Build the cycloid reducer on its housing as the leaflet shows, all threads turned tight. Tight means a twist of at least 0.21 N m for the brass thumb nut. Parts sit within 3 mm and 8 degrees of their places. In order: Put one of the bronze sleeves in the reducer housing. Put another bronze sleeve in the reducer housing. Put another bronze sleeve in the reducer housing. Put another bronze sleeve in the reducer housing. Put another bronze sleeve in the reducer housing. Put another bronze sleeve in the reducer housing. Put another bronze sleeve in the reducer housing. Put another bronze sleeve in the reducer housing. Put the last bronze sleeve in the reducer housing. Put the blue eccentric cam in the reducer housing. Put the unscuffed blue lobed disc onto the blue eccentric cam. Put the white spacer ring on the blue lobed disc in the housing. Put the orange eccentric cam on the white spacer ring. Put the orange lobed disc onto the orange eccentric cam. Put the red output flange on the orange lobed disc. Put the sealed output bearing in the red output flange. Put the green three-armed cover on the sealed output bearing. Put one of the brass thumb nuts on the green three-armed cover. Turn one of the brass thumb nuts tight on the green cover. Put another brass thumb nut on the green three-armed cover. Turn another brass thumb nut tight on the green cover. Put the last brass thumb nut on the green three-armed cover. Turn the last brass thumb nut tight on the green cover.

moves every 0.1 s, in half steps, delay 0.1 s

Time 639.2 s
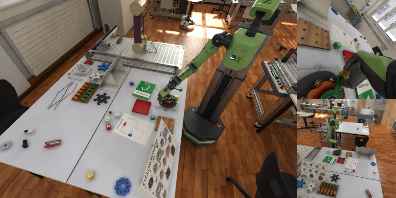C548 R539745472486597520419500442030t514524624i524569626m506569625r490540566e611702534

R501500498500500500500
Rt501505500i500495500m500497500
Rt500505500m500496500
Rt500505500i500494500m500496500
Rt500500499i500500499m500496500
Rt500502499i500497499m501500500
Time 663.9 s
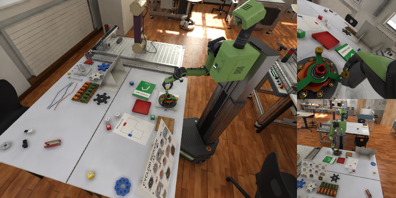C548 R553740503500600500401500512022t515527624i524564625m506565625r490543556e646702527

R500500500
hold
R502504501500498500500
R503508499502496501500
R503512499
R500514500500498500500
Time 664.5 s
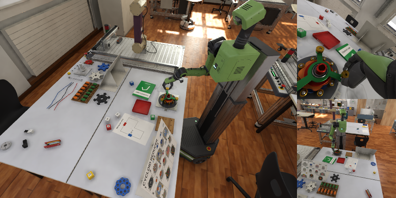C548 R554741503500600501401499510022t515527624i524564625m506565625r490543556e646702527

R500514500
R500514500500498500500
hold
R501504498
hold
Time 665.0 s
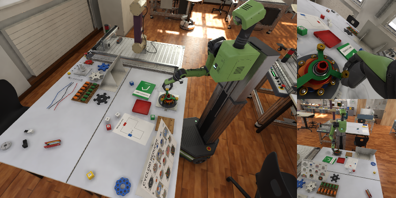C548 R554744503499600501400499509022t515527624i524564625m506565625r490543556e647702527

hold
R500500500
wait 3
Rt500509498i500495499m500495498
Rt500504499i500498499m500498499
Rt500499500i500501500m500501500
Rt500498500i499502500m500502500
Rt500497500i499503500m500503500
Rt500498500i500502500
R499500497
R497500483500496500500t500501500i500502500m500501500r500499504
R494500470500492500500t500501500r500499505
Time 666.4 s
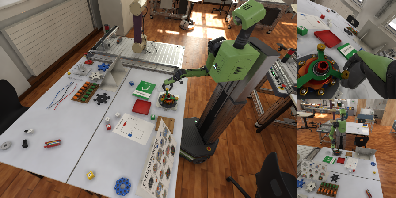C548 R553744502500600501400500509029t515524624i524568625m506569625r490543556e647702527

R514500486i500501500r500499505
R541500518500502500500r500499505
R546500543500508500500r500499505
R532502550498514499500m499493498r500499504
R506506542499516497500i498492499m499487497r500499502
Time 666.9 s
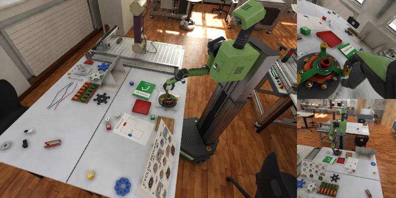C548 R558743503498600500400498508040t515525624i527580627m507579627r490541564e651700529

R478504526502514497500i496484498m500490497
R453502498501506498500i497482497m500498499
R439500469500498500500i498488497m500501500
R447498453500490500500i500499500m500503501
R467496449500484500500i501504501m500502501
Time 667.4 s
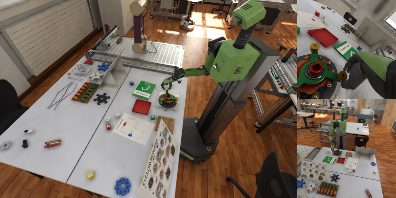C548 R550744504501600500401501514034t508517624i523563624m506568624r490540565e644702529

R496496459499486502500t511513500i501506502
R524498475499490502500t510519499
R553502507t505515498
R569500534499502502500t500503500
R558498550499510502500t498498500
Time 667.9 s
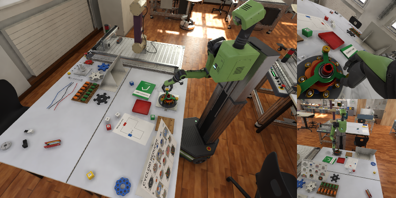C548 R555744499500600500400500505026t518529624i524569626m506571626r490540565e647703522

R537502556501514498500t497496501
R506506549501516496500t498497500i497490498m499484496
R476504532501516498500i496480498m500487497
R446500498501508498500i497481497m500497499
R428498464501498498500m500502501
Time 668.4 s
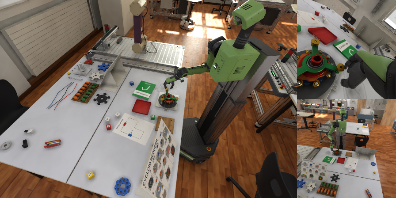C548 R556744509500600500401500516027t515525624i523569625m506566624r490540565e650697535

R437500444500488500500i500501500r500500501
R462498441499482502500t504503500i501505501
R498498456499484502500t513514500
R528498476499488502500t513523500
R559502508500496500500t506516498
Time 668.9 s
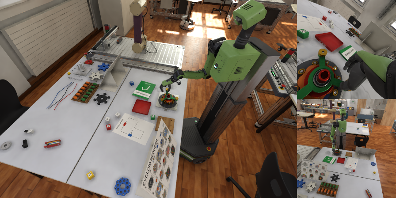C548 R549744497500600500400500506033t515521625i523568625m506569625r490540566e641705520

R574500537499504502500t500503500
R560500554499510502500t497497500
R538502559499514497500m499491498
R507506550501518496500i497490499m498483496
R475504534501516496500i495480498m499486496
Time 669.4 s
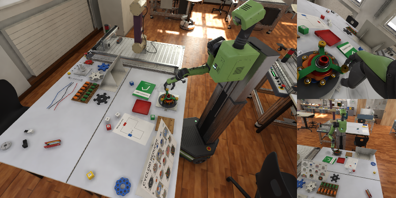C548 R559744506499600500401499511039t516526624i527586626m506573626r490540566e653697533

R445502497501508498500i497480498m500498500
R426500463500498500500i499491499m501502501
R437500444500488500500i501501500
R462496441500482500500i501505501
R498496456499484502500t513515500m500501500
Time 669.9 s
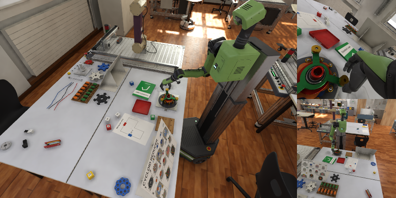C548 R548745502501600501401501511043t504508624i523565625m507568625r490540566e642703525

R528498476499488502500t511522499
R559502508500496500500t505514498
R574500537499504502500t500502500
R560500554499510502500t498497501
R538504559499514497500t497496501m499492498
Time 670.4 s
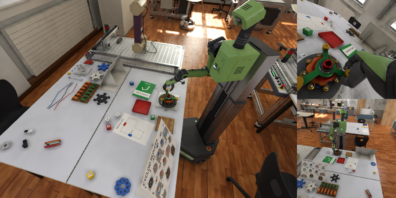C548 R558743501498600500400498506034t518528624i525573626m508582628r490540566e650701525

R507506550501516496500i497490499m498483497
R475504534501516496500t499499500i495480498m499486497
R446502498i497480497m500497499
R425500465500498500500m500502500
R438500445500488500500i500501500
